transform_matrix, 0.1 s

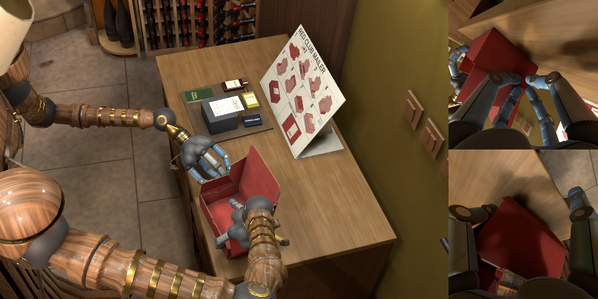R 607 -115 854, 1 29 -96, -100 6 1, 138, tips 0 -81 179, 121 0 175, 1 77 179, -123 0 175. L 628 112 869, 45 -76 -47, -3 51 -86, 19, tips 0 21 179, 20 1 179, -1 -18 178, -20 0 179. Base. Camera 224 -901 2329, 24 59 -77, 93 -38 0
right matrix: -0.057 -0.998 0.012 0.607 -0.955 0.058 0.292 -0.115 -0.293 0.005 -0.956 0.854; gripper: 0.138; thumb: 0.000 -0.081 0.179; index: 0.121 0.000 0.175; middle: 0.001 0.077 0.179; ring: -0.123 0.000 0.175
left matrix: -0.893 -0.030 0.449 0.628 -0.399 0.513 -0.760 0.112 -0.207 -0.858 -0.470 0.869; gripper: 0.019; thumb: 0.000 0.021 0.179; index: 0.020 0.001 0.179; middle: -0.001 -0.018 0.178; ring: -0.020 0.000 0.179
base: 0.000 0.000 0.000

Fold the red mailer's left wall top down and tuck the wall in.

right matrix: -0.054 -0.998 0.011 0.607 -0.954 0.055 0.293 -0.114 -0.293 0.005 -0.956 0.854; gripper: 0.123; thumb: 0.000 -0.063 0.178; index: 0.121 0.000 0.176; middle: 0.001 0.053 0.177; ring: -0.129 0.000 0.171
left matrix: -0.877 -0.041 0.479 0.626 -0.421 0.548 -0.723 0.101 -0.233 -0.835 -0.498 0.875; gripper: 0.024; index: 0.021 -0.001 0.179; middle: 0.001 -0.023 0.180; ring: -0.021 0.000 0.179
